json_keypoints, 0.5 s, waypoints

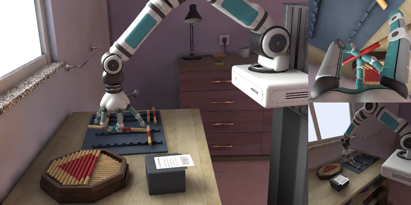R 644 25 94, 1 -3 -100, 38 93 -2, 10, tips 0 -13 132, 96 -31 142, 8 11 132, -8 11 132, -95 -31 142. Base. Camera 649 1249 588, -11 -94 -31, -99 13 -4
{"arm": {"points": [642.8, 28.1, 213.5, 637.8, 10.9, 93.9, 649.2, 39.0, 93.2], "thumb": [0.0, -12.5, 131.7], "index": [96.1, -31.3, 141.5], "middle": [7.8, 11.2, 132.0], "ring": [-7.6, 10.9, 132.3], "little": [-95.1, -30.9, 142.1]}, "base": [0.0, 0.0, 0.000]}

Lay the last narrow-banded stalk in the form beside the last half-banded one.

{"arm": {"points": [657.2, 106.4, 212.3, 676.3, 91.9, 94.3, 671.7, 111.3, 92.8], "thumb": [0.0, -11.1, 130.7], "index": [96.0, -31.4, 141.7], "middle": [7.4, 8.6, 130.1], "ring": [-7.4, 8.4, 131.1], "little": [-95.1, -30.8, 142.1]}, "base": [-0.2, 0.3, 0.000]}
